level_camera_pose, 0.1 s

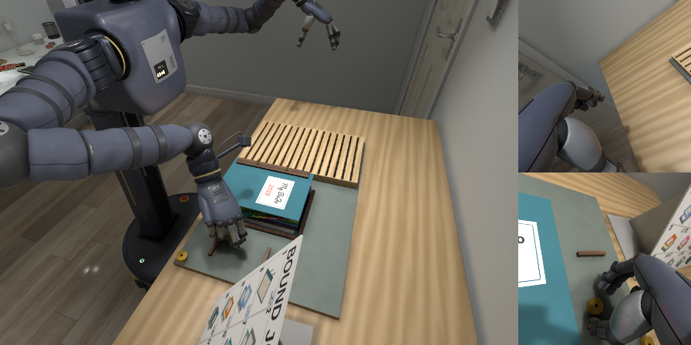R -73 535 414, 0 100 0, 48 0 -88, 39, tips 15 19 124, 24 74 126, 6 74 125, -10 40 66, -21 39 60. L 190 329 1038, 0 100 0, -96 0 29, 96, tips 15 12 123, 21 -106 124, 4 -106 125, -12 -107 122, -28 -104 102. Base. Camera 578, -1 65 76, 100 2 0
R482634353500600500548500412039t500500500i500500500m500500500r500500500l500500500 L547582509500600500404500529096t500500500i500500500m500500500r500500500l500500500 B500500500

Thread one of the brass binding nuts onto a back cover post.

R482637354500600500548500412039i499500500
